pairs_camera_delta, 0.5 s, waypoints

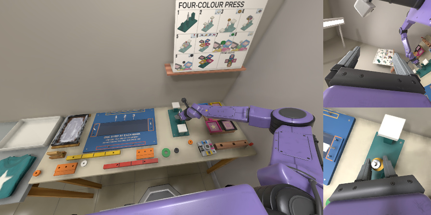R 125 60 793, -34 20 92, 80 -45 39, 34. L -274 33 111, 94 -34 4, 20 62 76, 94. Base. Head -8 49. Camera 1539, 0 -66 -75

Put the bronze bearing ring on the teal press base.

R: position x=+0 y=+4 z=+5 rotation rx=+0.1 ry=+0.0 rz=+0.0 grip=+11 | L: position x=+0 y=+1 z=+0 | base forward=+0 left=+0 turn_left=+0.0
